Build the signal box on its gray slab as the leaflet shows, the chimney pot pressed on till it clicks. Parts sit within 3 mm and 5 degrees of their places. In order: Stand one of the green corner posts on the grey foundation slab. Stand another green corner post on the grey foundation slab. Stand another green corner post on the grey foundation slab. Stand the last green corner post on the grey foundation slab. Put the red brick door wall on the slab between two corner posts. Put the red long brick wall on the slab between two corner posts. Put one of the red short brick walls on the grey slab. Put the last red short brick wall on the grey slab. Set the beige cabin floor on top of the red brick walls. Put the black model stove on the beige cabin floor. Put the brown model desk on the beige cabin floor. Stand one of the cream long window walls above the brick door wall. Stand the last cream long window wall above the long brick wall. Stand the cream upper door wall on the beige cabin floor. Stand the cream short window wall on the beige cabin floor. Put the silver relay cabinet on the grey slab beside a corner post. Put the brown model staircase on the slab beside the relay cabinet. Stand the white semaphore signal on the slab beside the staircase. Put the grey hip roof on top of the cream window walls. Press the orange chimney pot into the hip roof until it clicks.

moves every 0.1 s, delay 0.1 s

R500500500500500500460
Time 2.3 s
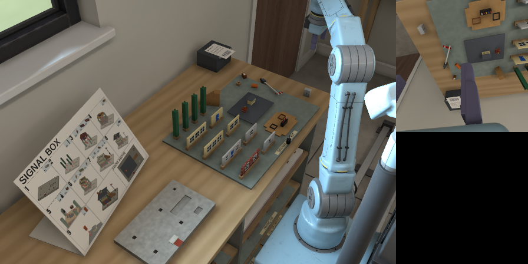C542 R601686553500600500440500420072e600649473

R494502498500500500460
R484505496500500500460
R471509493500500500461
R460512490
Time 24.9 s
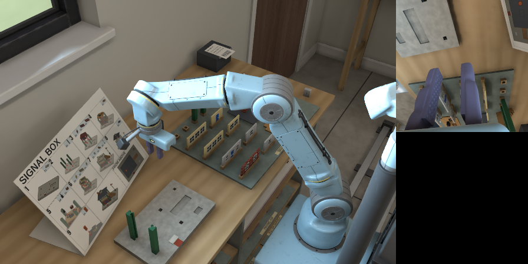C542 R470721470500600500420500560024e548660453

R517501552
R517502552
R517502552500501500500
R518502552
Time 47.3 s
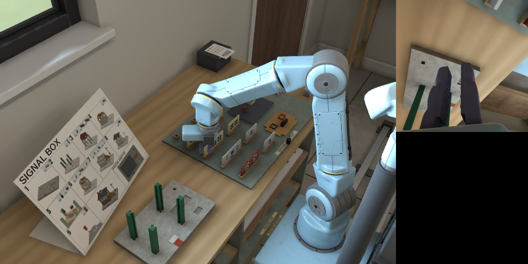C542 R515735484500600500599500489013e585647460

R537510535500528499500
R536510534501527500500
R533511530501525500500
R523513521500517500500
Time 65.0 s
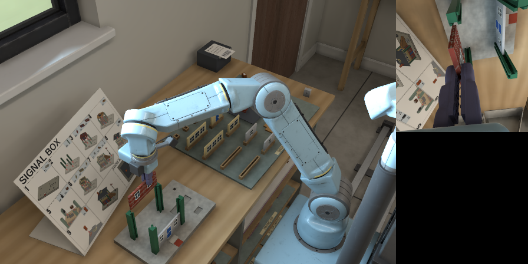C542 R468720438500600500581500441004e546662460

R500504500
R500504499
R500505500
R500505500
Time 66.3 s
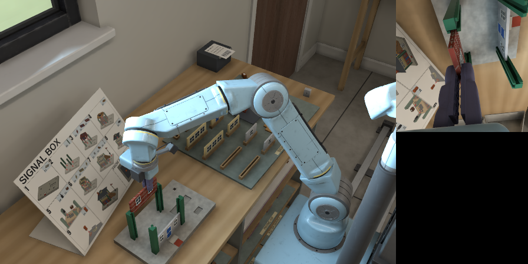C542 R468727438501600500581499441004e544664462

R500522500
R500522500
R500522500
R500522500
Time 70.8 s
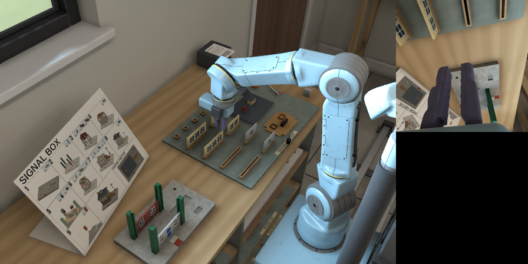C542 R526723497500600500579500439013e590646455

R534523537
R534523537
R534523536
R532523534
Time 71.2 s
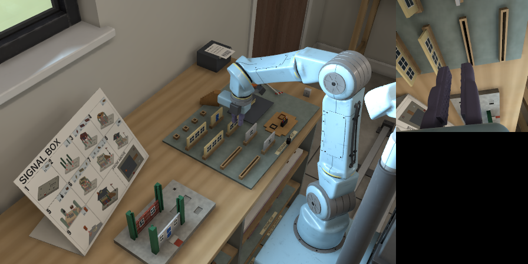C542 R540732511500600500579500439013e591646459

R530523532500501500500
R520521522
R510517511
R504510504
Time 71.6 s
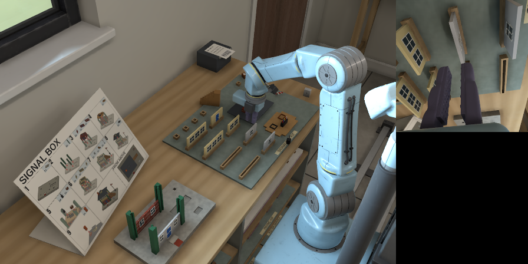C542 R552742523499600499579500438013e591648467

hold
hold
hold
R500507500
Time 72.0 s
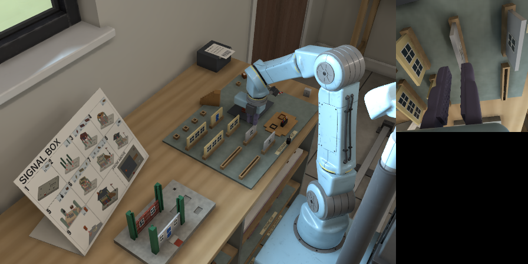C542 R553744524500600500579500438013e591648469

R500514500
R499517500e500503512
R499514500
R499509501
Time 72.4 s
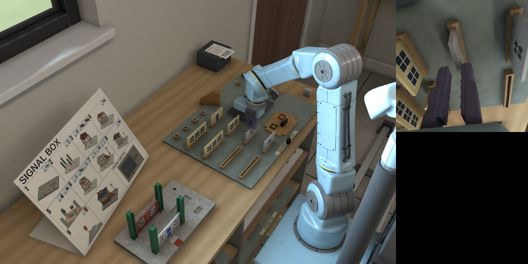C542 R553750524500600500579500438013e591649472

R498503501
hold
hold
R500500500500500500487
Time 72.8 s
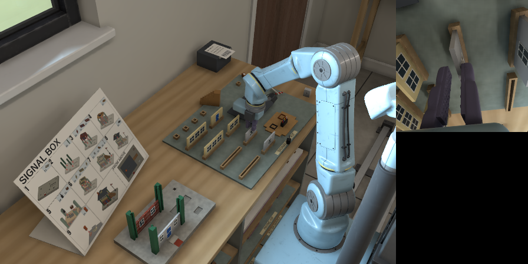C542 R552751525500600500579500438013e590650474

hold
hold
hold
hold
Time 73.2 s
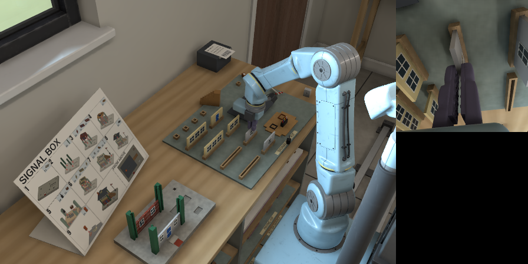C542 R552751525500600500579500438004e590650474

hold
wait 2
R500490500
R499480499
R496470494500502500500
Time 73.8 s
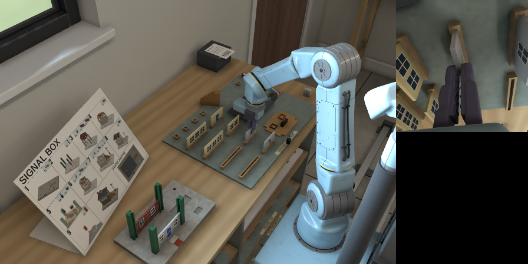C542 R552748525500600500579500438004e591649471

R491464488500505500500
R482466476500509499500
R473474466500513499500
R469483460500516500500
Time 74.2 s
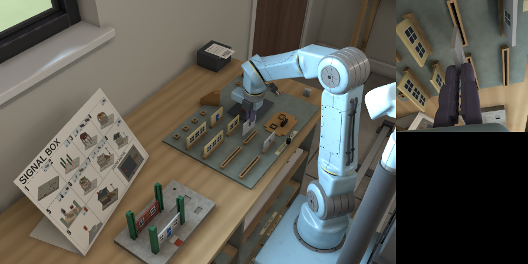C542 R546735517500600500572500430004e592647460

R468487458500517500500
R468489458499516500500
R467489458500516500500
R468489458500517500500
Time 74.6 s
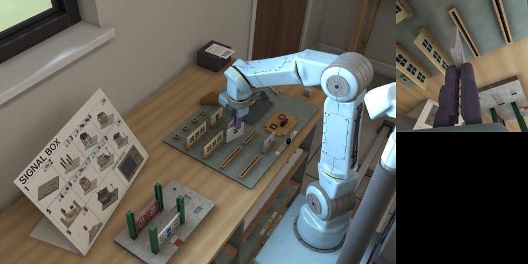C542 R532729499500600500552500415004e591646454

R468490458499517501500
R467489458499517501500
R467489457500517500500
R468490459500516500500
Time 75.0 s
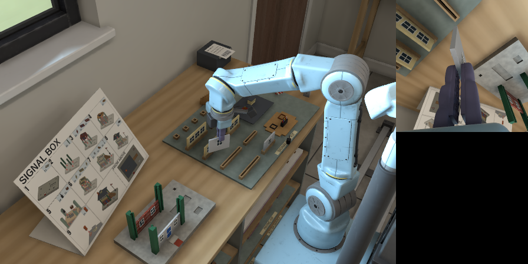C542 R517724481500600500529500404004e588646453

R468489458500516500500
R467489457499517500500
R468489458499517500500
R467490458500517500500
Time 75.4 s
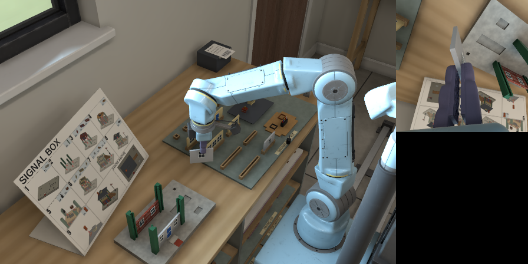C542 R505720465500600501508501400004e582647455

R467490458500517500500e470508508
R467489457499517500500e468510506
R468489458499517501500e466512501
R469490459500517501500
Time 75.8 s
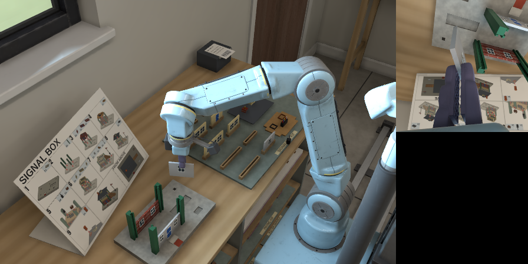C542 R488714445501600500479500402004e565652458

R468490458500517500500
R468491458500516500500
R467493458500516500500
R470503462500515500500
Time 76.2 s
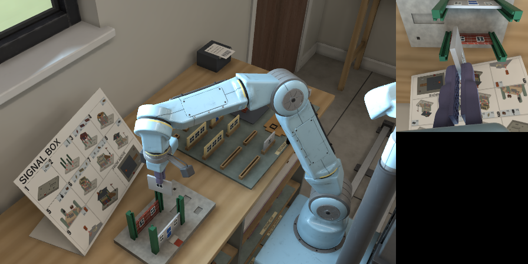C542 R476710429501600501458501409004e553658454

R474515467500514500500
R484520480499508501500
R493519492499503501500
R499511499
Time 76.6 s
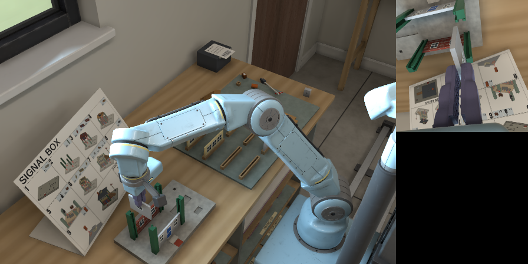C542 R465715415501600501441501419004e539666447

R500504500
hold
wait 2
R500501500
R500503500501500500500
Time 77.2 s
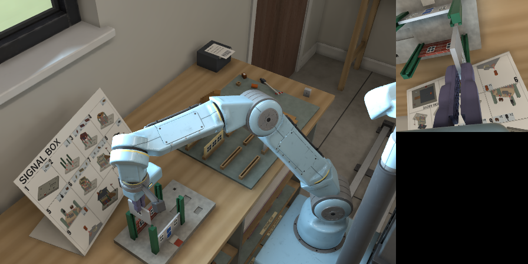C542 R464717415500600500441500419004e539666447

R500505500
R500505500
R500504501
R500504500
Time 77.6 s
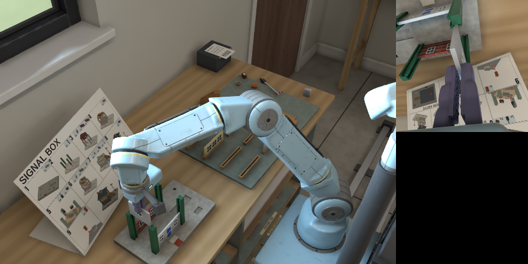C542 R464719415500600501441501419004e539666447

R500504500
R500504500
R500503500
hold
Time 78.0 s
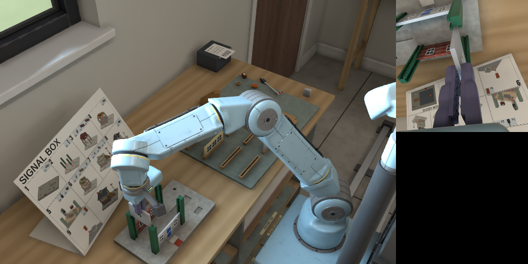C542 R464721415500600501441501419004e538666447

hold
R500500500
hold
R500504500
R500512500
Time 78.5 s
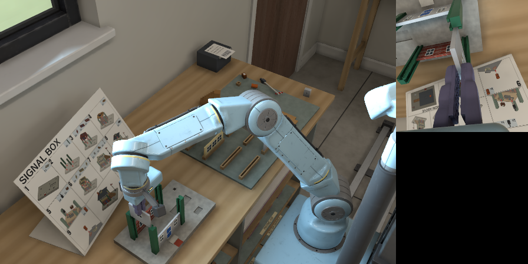C542 R464722415500600501441501419004e538666448

R500518500
R500521500
R500522500e495504506
R500522500
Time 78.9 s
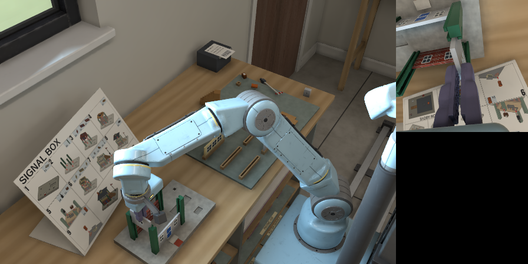C542 R465731415500600501441501419004e537668449

R500522501
R500522500
R500523500
R500522500
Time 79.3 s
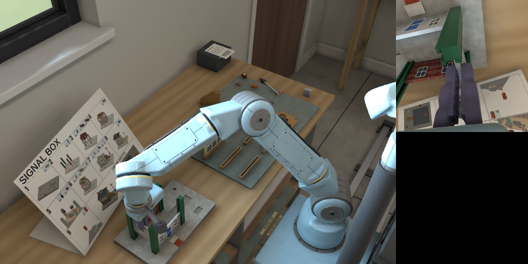C542 R464741415500600501441501419004e534670450

R500519500
R500516500
R500513500
R500508500
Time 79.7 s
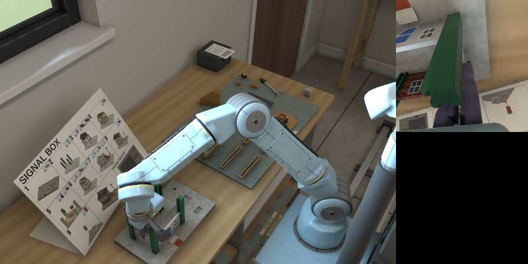C542 R465748415500600501441501419004e532671451

R500505500
hold
hold
R500501500500501500510
R500501500500501500507
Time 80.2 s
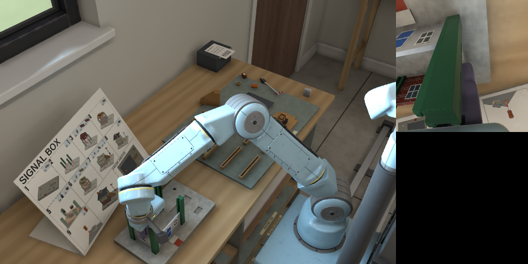C542 R464749415500600501441501420004e532672451

hold
hold
hold
R500499499
R499499499
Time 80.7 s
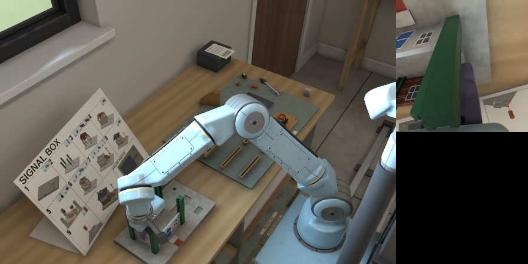C542 R464749415500600501440501420013e532672451

hold
hold
hold
R500490500
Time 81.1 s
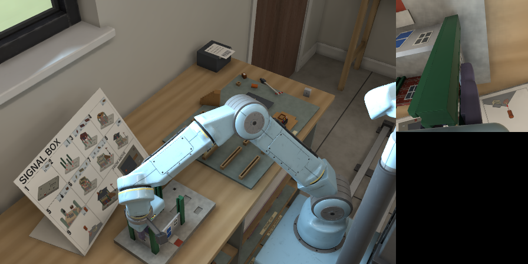C542 R464749415500600501440501420013e532672450

R501479501
R506466505500502500500
R511460511500505500500
R519460519500509500500
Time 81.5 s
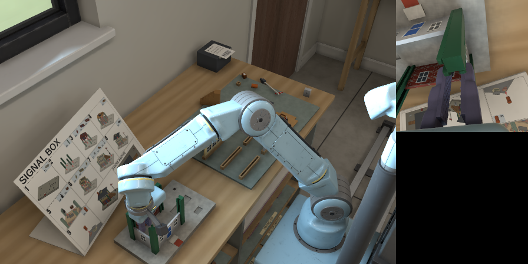C542 R467736417500600501437501422013e538666450

R526467526500512500500
R532475532500515500500e540476513
R534482534500516500500
R535486537500516500500
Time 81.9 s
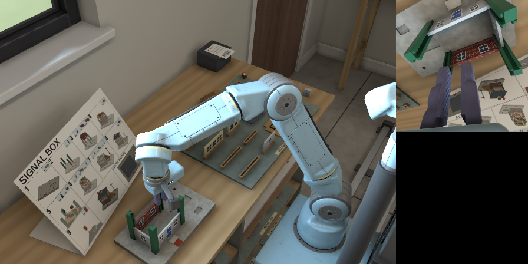C542 R480724430500600501422501437013e555656454

R536487536500516500500
R535488536500516499500
R536489537500517499500
R537488537500517500500
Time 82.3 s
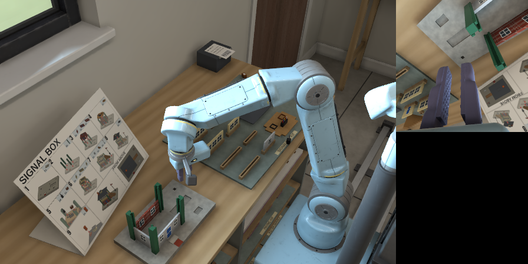C542 R496719446500600501409500459013e575649453

R536488536500516500500
R535489536500516499500
R536488537500517499500
R536488537500517499500
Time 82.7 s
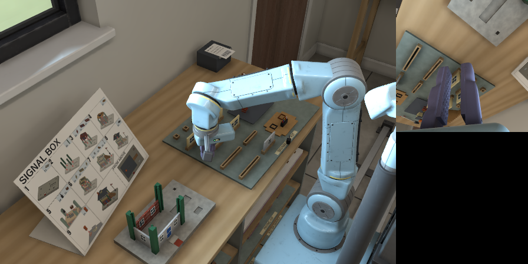C542 R510715459500600500402500480013e587646449

R536488537500517499500
R535489537500516500500
R536490537500516500500
R537492538500517499500
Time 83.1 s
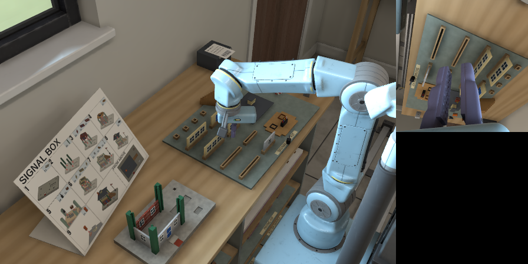C542 R528709477500600500400500508013e600645441

R536495538500517499500
R536499538501517499500
R537502538501517500500
R536508537500517500500
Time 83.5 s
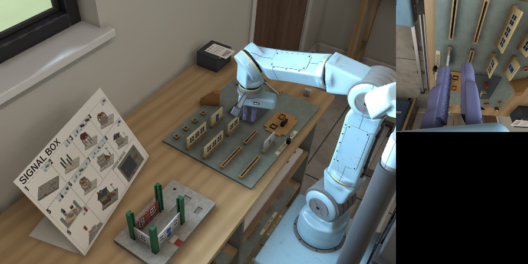C542 R542708491500600500405500530013e603645439

R535515535500516499500
R532523533500515499500
R529531530500514500500
R523539524500511500500
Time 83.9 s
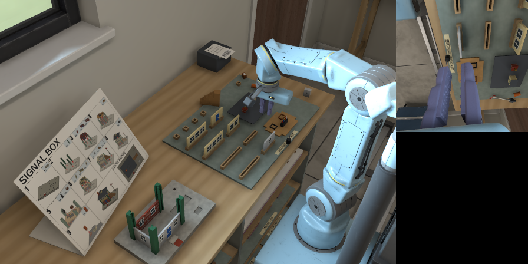C542 R557716505500600499415500552013e602645441

R517544518501508500500
R510547512501505500500
R506545507500503500500
R503537503
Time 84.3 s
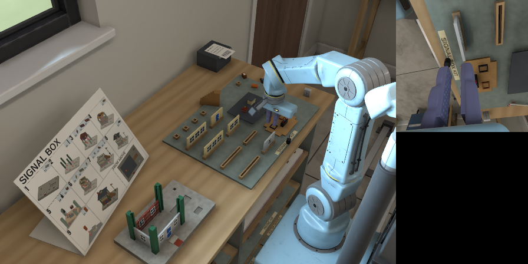C542 R564735512500600499421500561013e598645449

R501524500
R500511499
hold
hold
